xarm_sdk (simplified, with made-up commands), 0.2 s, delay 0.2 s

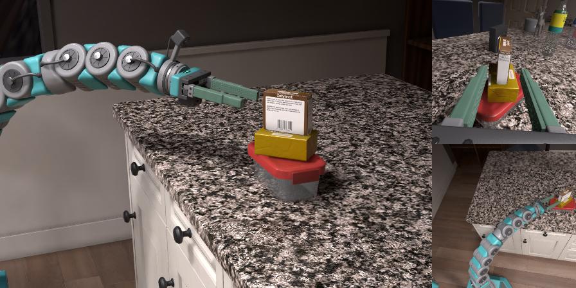R 608 -458 1069, 64 -76 -13, -77 -64 0, 48. Camera 167 -1603 1409, 30 90 -33, 95 -33 -3
arm.set_servo_cartesian([607.8, -458.4, 1069.2, 178.5, -82.5, -48.4])
arm.set_gripper_position(507)

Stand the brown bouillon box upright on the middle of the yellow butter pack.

arm.set_servo_cartesian([588.1, -433.7, 1072.1, 178.8, -82.1, -48.7])
